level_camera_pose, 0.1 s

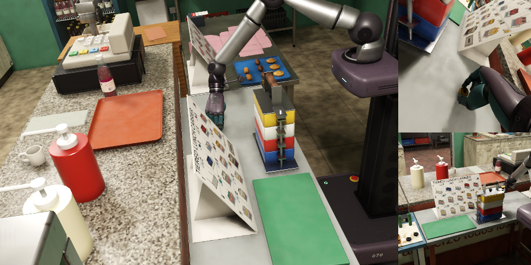R -19 855 1278, 0 100 0, -18 0 -98, 10, tips 15 29 124, 15 64 125, 6 44 71, -10 40 62, -21 40 56. Base. Camera 872, -7 56 82, 99 13 0
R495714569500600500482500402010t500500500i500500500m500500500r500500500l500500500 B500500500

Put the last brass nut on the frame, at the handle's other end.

R495714569500600500482500402000t501512497i502489497m500500498r500500498l500500498
